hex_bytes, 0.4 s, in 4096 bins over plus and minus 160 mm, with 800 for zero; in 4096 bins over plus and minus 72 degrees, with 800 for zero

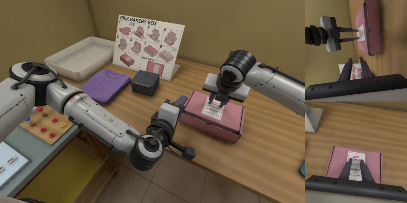R 263 429 403, 20 91 37, 87 0 -48, 32. L 107 376 351, 47 28 84, -13 96 -25, 30. Base. Head 13 46. Camera 1375, 0 72 69, 100 0 0

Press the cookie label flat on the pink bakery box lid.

7A97FF811800800800C0A800800800800800800C40800800800800800
